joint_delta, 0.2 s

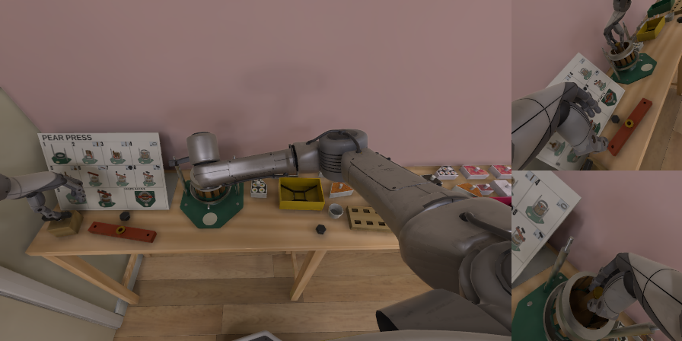R joints 62 25 -79 91 26 -76 91, 694 12 1004, 3 1 -100, 100 -6 3, 16, tips 16 32 134, 25 62 136, 6 66 136, -11 58 132. L joints 53 84 -73 108 94 -31 -13, 606 402 1057, 0 0 -100, -72 70 0, 48, tips 13 -18 134, 24 -83 136, 6 -83 135, -11 -84 131. Torso joints 902. Base. Head -15 48. Camera 133 -18 1598, 64 -17 -75, -26 -97 0

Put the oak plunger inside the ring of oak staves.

R500500500500500500500485t499507498i500496499m501497499r500500500 L497496497502486506513501t500500500m500500500r500499500 B500500500 E501500
